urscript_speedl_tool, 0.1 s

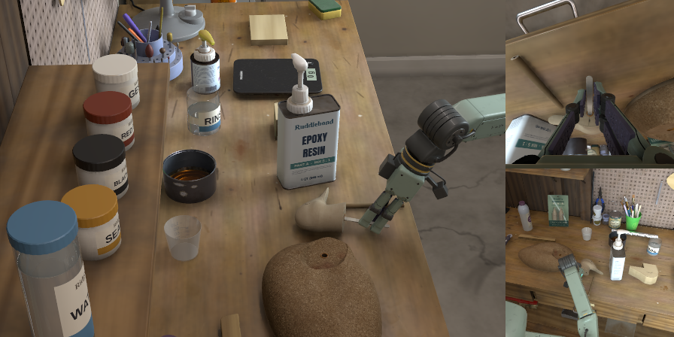R 231 1048 1264, -43 90 2, -20 -8 -98, 13. Base. Camera 1980, 0 59 81, 100 0 0

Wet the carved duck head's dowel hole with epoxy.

speedl(in_tool([0.000, 0.000, 0.000, 0.00, 0.00, 0.00]), a=5)
rq_move(205)
set_base([0.000, 0.000, 0.00])
